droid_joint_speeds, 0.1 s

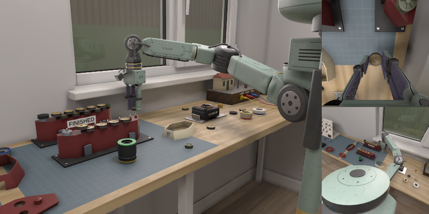R joints 9 106 -86 72 -76 98 -38, 762 281 859, 0 0 -100, 98 21 0, 31. Torso joints 526. Base. Camera -202 725 1113, 84 -49 -24, -51 -86 0

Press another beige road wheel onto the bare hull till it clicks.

[-0.27, 0.20, 0.10, -0.09, 0.15, 0.18, 0.24, 1.00, -0.001, 0.000, 0.000, 0.00]
